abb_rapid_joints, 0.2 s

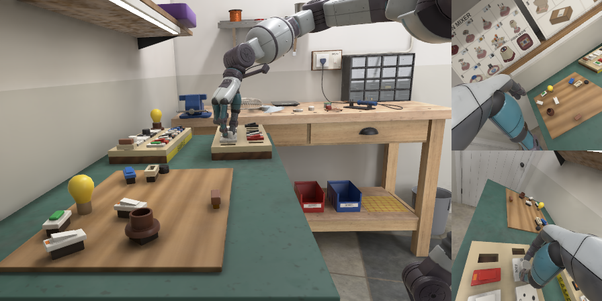R joints 125 63 -122 110 104 -33 -25, 654 -242 77, 0 0 -100, 50 87 0, 11, tips 22 36 153, 24 78 155, 9 56 79. L joints 87 62 -28 123 70 -105 44, 610 330 412, 0 0 -100, -100 0 0, 119, tips 22 14 152, 30 -130 154, 6 -130 154. Torso joints 481. Base. Camera 586 748 261, 8 -97 -24, -100 -7 -4
T_ROB_R: MoveAbsJ [124.9,62.9,-121.5,109.8,104.2,-33.5,-24.7], vmax, fine, tool0;
T_ROB_R: g_MoveTo 10.5;
T_ROB_R: Set_thumb [22.1,36.1,152.9];
T_ROB_R: Set_index [24.0,77.8,154.7];
T_ROB_R: Set_middle [8.9,56.3,78.6];
T_ROB_L: MoveAbsJ [87.0,61.7,-27.8,123.2,70.0,-105.1,43.9], vmax, fine, tool0;
T_ROB_L: g_MoveTo 119.0;
T_ROB_L: Set_thumb [21.5,13.7,151.9];
T_ROB_L: Set_index [29.9,-129.6,153.6];
T_ROB_L: Set_middle [5.8,-130.1,154.5];
Set_torso [481.2];
Set_base [0.0,0.0,0.0];

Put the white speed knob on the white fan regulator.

T_ROB_R: MoveAbsJ [125.1,63.0,-121.5,110.1,104.0,-33.5,-24.5], vmax, fine, tool0;
T_ROB_R: g_MoveTo 8.5;
T_ROB_R: Set_index [24.0,77.9,154.7];
T_ROB_R: Set_middle [8.9,56.3,78.5];
